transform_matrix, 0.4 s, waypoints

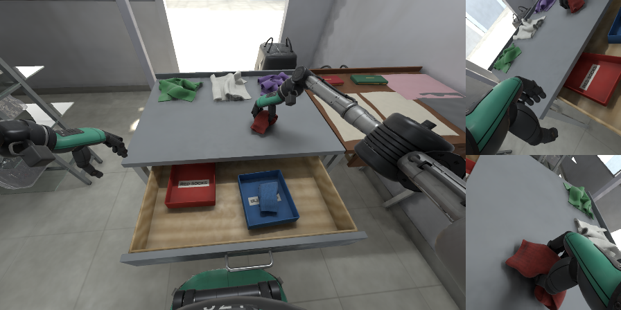R 676 -180 824, -1 0 -100, 46 89 0, 17, tips 15 30 124, 21 61 125, 4 63 125, -12 57 122, -28 59 109. L 440 295 903, 0 0 -100, -87 50 0, 60, tips 15 -10 125, 21 -84 125, 4 -84 125, -12 -85 121, -28 -87 109. Base. Head -5 42. Camera 148 -7 1265, 63 -6 -77, -9 -100 1
right matrix: -0.888 0.460 -0.006 0.676 0.460 0.888 0.003 -0.180 0.007 0.000 -1.000 0.824; gripper: 0.017; thumb: 0.015 0.030 0.124; index: 0.021 0.061 0.125; middle: 0.004 0.063 0.125; ring: -0.012 0.057 0.122; little: -0.028 0.059 0.109
left matrix: -0.498 -0.867 -0.003 0.440 -0.867 0.498 -0.002 0.295 0.003 0.002 -1.000 0.903; gripper: 0.060; thumb: 0.015 -0.010 0.125; index: 0.021 -0.084 0.125; middle: 0.004 -0.084 0.125; ring: -0.012 -0.085 0.121; little: -0.028 -0.087 0.109
base: 0.000 0.000 0.000
head: -0.087 0.734

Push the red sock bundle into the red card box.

right matrix: -0.888 0.459 -0.004 0.677 0.459 0.888 0.005 -0.181 0.006 0.002 -1.000 0.842; gripper: 0.015; index: 0.021 0.060 0.124; little: -0.027 0.059 0.109
left matrix: -0.503 -0.865 -0.007 0.440 -0.865 0.503 0.003 0.295 0.001 0.007 -1.000 0.903; thumb: 0.015 -0.009 0.125; ring: -0.012 -0.084 0.121
base: -0.001 0.000 0.000
head: -0.088 0.736
